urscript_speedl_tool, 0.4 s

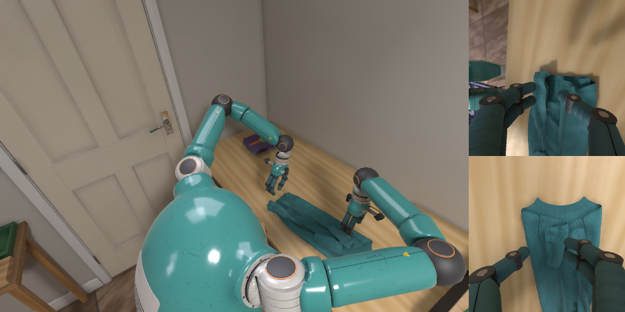R 349 798 581, 0 100 0, -80 0 -60, 50, tips 0 -34 145, 12 33 147, -12 33 147. L 91 797 802, -19 98 -11, 75 22 62, 31, tips 0 25 146, 12 -23 147, -12 -23 147. Base. Camera 1654, -7 59 80, 99 12 0

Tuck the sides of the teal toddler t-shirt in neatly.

speedl(in_tool([0.021, 0.024, 0.001, 0.00, 0.00, 0.00]), a=5) # right
rq_move(153) # right
set_thumb([0.000, 0.000, 0.000]) # right
set_index([0.000, 0.000, 0.000]) # right
set_middle([0.000, 0.000, 0.000]) # right
speedl(in_tool([-0.022, -0.025, 0.006, 0.00, 0.00, 0.00]), a=5) # left
rq_move(193) # left
set_thumb([0.000, 0.000, 0.000]) # left
set_index([0.000, 0.000, 0.000]) # left
set_middle([0.000, 0.000, 0.000]) # left
set_base([0.019, 0.022, -0.001])
